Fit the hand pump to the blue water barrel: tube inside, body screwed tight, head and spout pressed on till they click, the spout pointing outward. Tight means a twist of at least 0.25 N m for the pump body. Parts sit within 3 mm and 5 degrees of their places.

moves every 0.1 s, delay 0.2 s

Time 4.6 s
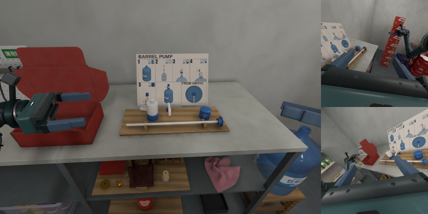C535 R567550319422507563560537571110e604607239 L451560330596507527527502404110e405604258

hold
B500499501
B500497503
B500493505
B500489507
B500485510
B500482513
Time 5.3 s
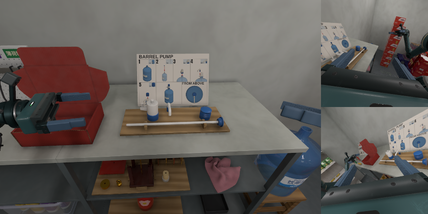C535 R567550319422507563560537571110e604607240 L451560330596507527527502404110e406604258

B501480516
B501477518
B501474519
B500471521
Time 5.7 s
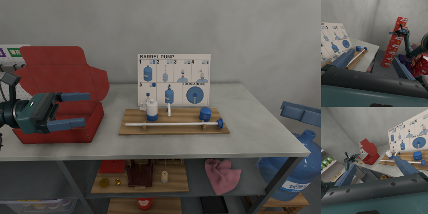C535 R567550319422507563560537571110e604607240 L451560330596507527527502404110e405604258

B500468523
B501466525
B501465526
B501464527
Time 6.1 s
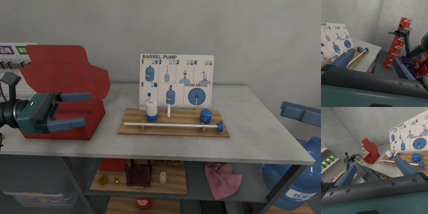C535 R567550319422507563560537571110e605607241 L451560330596507527527502404110e407604257

B501462528
B502461529
B502460529
B501460529
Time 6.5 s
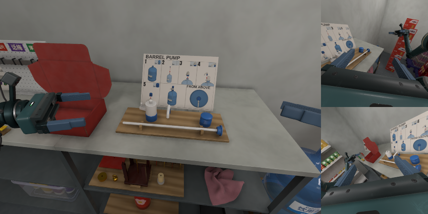C535 R567550319422507563560537571110e604607240 L451560330596507527527502404110e406604258

B501460529
B501461529
B501462529
B501463528
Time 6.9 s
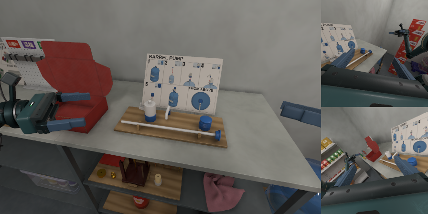C535 R567550319422507563560537571110e606607241 L451560330596507527527502404110e407604257

B501464526
B501465525
B501467524
B501470523
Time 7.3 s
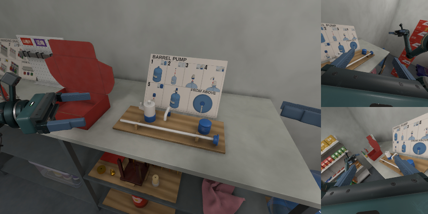C535 R567550319422507563560537571110e604607240 L451560330596507527527502404110e405604258

B501473521
B501475518
B500478516
B500481514
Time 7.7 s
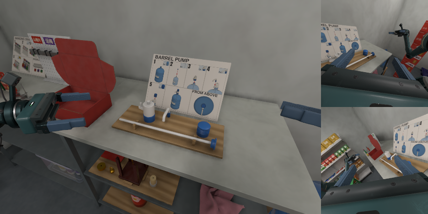C535 R567550319422507563560537571110e604607240 L451560330596507527527502404110e405604258

B500484512
B500487509
B500491507
B500495504
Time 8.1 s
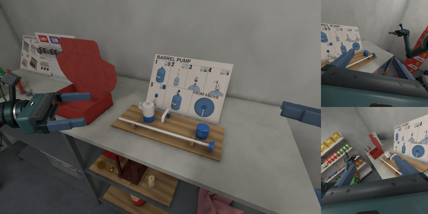C535 R567550319422507563560537571110e604607240 L451560330596507527527502404110e406604257

hold
hold
R499503501500499499460
R496517509500496494460
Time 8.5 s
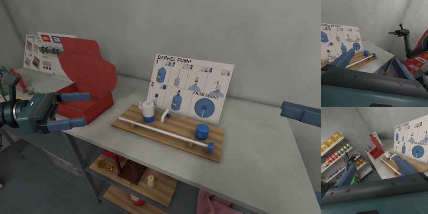C535 R567550319422507563560537571110e604607239 L451560330596507527527502404110e405604258

R493533518499494488463
R492540522499492485500
R492541521499492484500
R493540520498492484500
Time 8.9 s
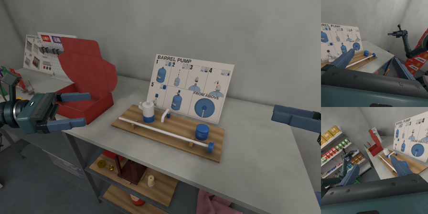C535 R566555322421512560560534573092e605606241 L451560330596507527527502404110e405604258

R494540520498492484500
R495539519499492484500
R496538518499492484500
R496537518498492484500
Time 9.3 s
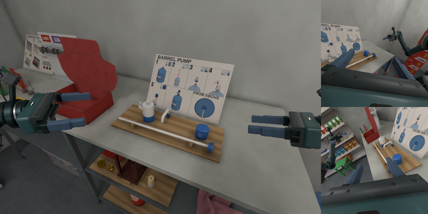C535 R562574332419534548556520580068e609602245 L451560330596507527527502404110e405604258

R496537517498492484500e504491520
R496537516499492484500
R496536515499493485500
R497531513499494487500
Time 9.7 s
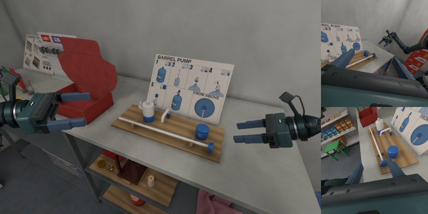C535 R561591339424554538549509586068e612597253 L451560330596507527527502404110e405604258

R498525510499495489500
R498517506499497492500
R499510503500498496500
hold
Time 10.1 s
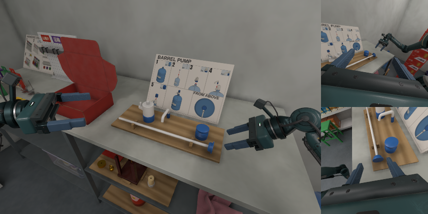C535 R559604345433568530542501591068e612595260 L451560330596507527527502404110e405604258

hold
hold
R496512505499500499500
R492524509499500498500
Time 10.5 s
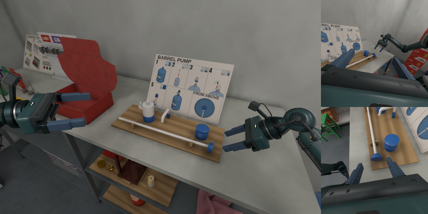C535 R559607346435571528540500592068e612595261 L451560330596507527527502404110e405604258

R489525509
R490520507
R490517505e489509503
R490516505
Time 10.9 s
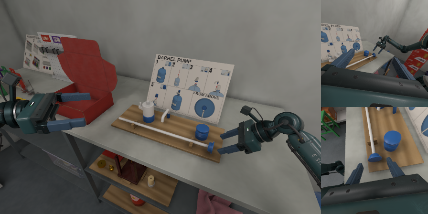C535 R556614348436572528540500592068e609597263 L451560330596507527527502404110e405604258

R489516505
R490515504
R494510502
R498503501
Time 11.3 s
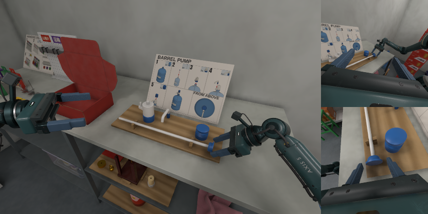C535 R552622350436572528540500592068e605600264 L451560330596507527527502404110e405604258

hold
R500500500500500500460
R500500500500500500460
R500500500500500500460
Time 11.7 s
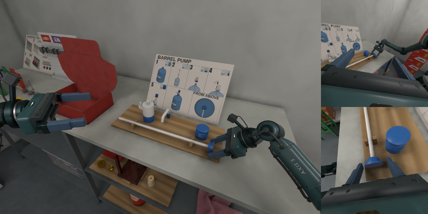C535 R550624351436572528540500592068e603601264 L451560330596507527527502404110e405604258

R500500500500500500460
R500500500500500500460
R500500500500500500490
R500500500500500500490
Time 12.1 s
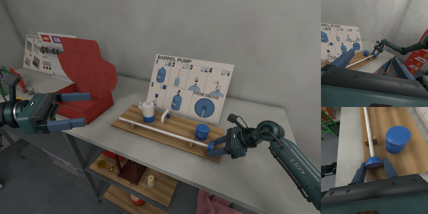C535 R550624351436572528540500592047e603601264 L451560330596507527527502404110e405604258

R500500500500500500490
R500500500500500500490
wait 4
R500486500
R501472499
R502463497499501501500
R504461494497502502500e507491506
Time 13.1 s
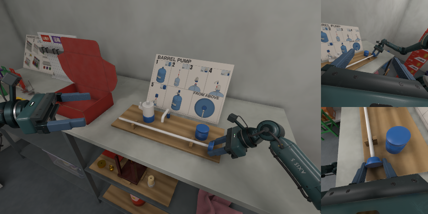C535 R550622351437572528540500592045e604600265 L451560330596507527527502404110e405604258

R508459485493505503500
R513457477490508505500
R514456472487510506500
R513456471486510507500
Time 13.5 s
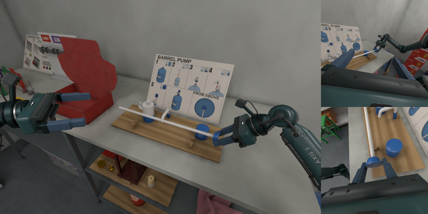C535 R552606348436572527544505590045e608596267 L451560330596507527527502404110e405604258

R511457472486510507500e513487495
R510458473486511507500
R507459475486511507500
R505460477486511507500
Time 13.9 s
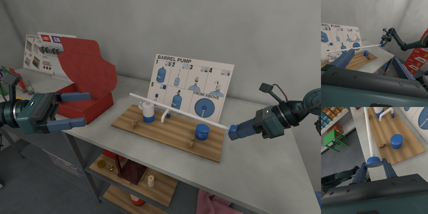C535 R558587336434571523556526579045e615589264 L451560330596507527527502404110e405604258

R503461478486511507500
R502462480487511506500
R500463482487511506500
R498464484486511506500e508482505
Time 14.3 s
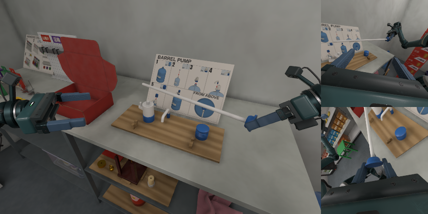C535 R560569326431569521564546561045e620583263 L451560330596507527527502404110e405604258

R497465485487511507500
R496466487487511506500
R495468489487512506500
R493469491487512506500
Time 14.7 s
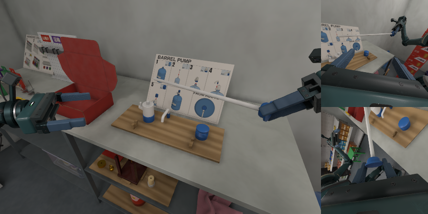C535 R560554319429567519568562539045e624574265 L451560330596507527527502404110e405604258

R492470493487512506500
R492471495487512505500e505474504
R492472497487512505500e501478509
R491473499487512505500
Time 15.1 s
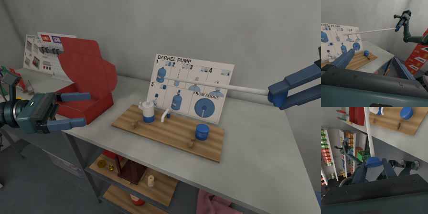C535 R557540314427565519568572513045e628562265 L451560330596507527527502404110e405604258

R490475501487512505500
R490476502488512505500
R491478504488512504500
R491480506487513504500
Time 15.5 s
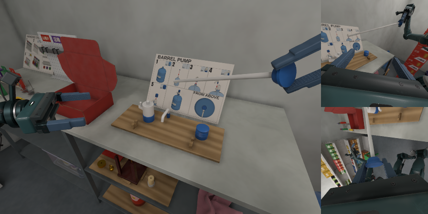C535 R554529314426564519563576486045e627553271 L451560330596507527527502404110e405604258

R491482508487513504500
R492483510488512504500
R493485510489511504500
R494488509490510503500
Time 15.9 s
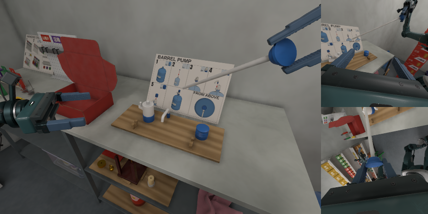C535 R550520316426564521553574460045e622548280 L451560330596507527527502404110e405604258

R496492507493508502500
R498495504496504501500
R499498501499502501500
hold
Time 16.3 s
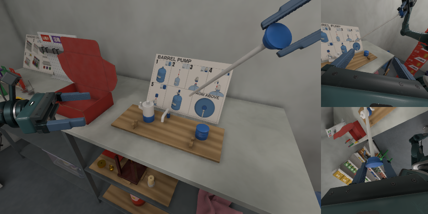C535 R548515320427564522543569442045e619544285 L451560330596507527527502404110e405604258

hold
hold
B501498497
B503495488
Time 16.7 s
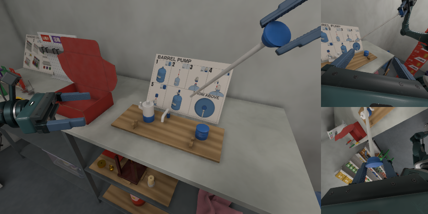C535 R547514320427564522542569441045e619544285 L451560330596507527527502404110e405604258

B505489474
B508483460
B510477449
B512473439
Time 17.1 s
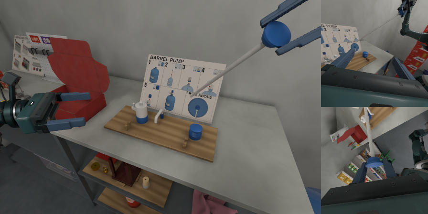C535 R547514320427564522542569441045e617544287 L452560330596507527527502404110e404604256

B513470431
B514468426
B514467424
B514467424
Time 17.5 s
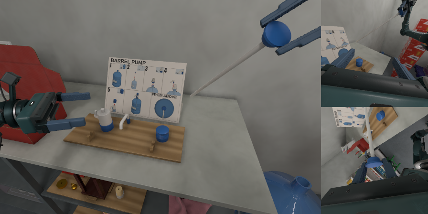C535 R547514320427564522542569441045e615544287 L452560330596507527527502404110e403604254

B513469427
B512471432
B511474440
B509479450
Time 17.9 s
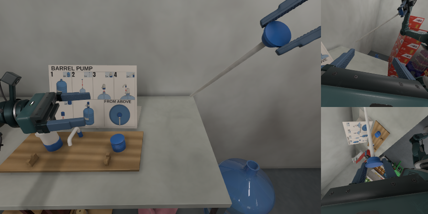C535 R547514320427564522542569441045e615544287 L451560330596507527527502404110e403604254

B507484463
B505490476
B503496489
hold
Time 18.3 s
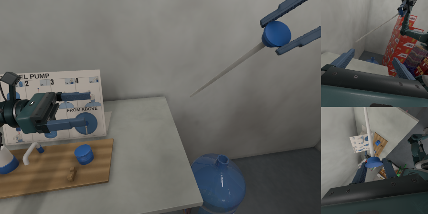C535 R547514320426564522542569441045e617544286 L451560330596507527527502404110e404604257

hold
hold
hold
hold
